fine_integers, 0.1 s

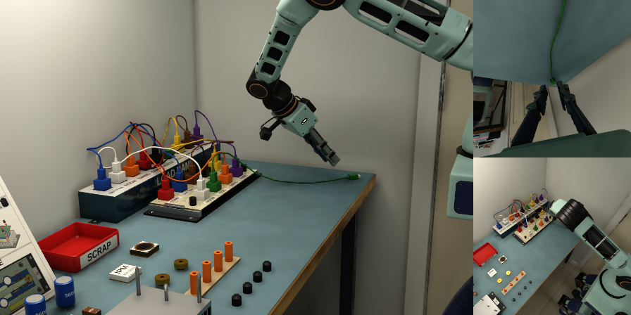R 430 -261 76, -41 -53 -74, 75 -66 5, 26. Base. Camera 20 1166 479, 41 -87 -27, -91 -42 -1
43024,-26064,7634,24198,10673,-9031,2603,0,0,0

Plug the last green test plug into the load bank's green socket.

42220,-26909,5534,23823,11010,-9862,2605,0,-1,0
